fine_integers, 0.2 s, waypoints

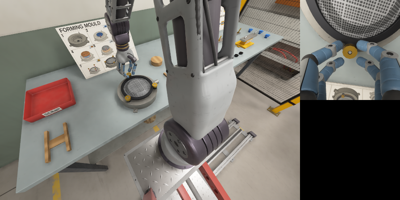R 762 -3 87, 0 0 -100, -24 97 0, 24, tips 19 -20 147, 18 20 147, -18 20 147, -18 -20 147. Base. Camera 284 151 490, 48 -31 -82, -54 -84 0
76169,-273,8722,3748,-31170,-58,2429,1889,-2004,14700,1842,2025,14679,-1842,2018,14691,-1842,-2005,14651,0,0,0

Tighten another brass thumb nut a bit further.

76174,-279,8537,10302,-29720,38,2415,1892,-2052,14698,1842,2054,14693,-1842,2089,14688,-1842,-1973,14642,-1,2,0
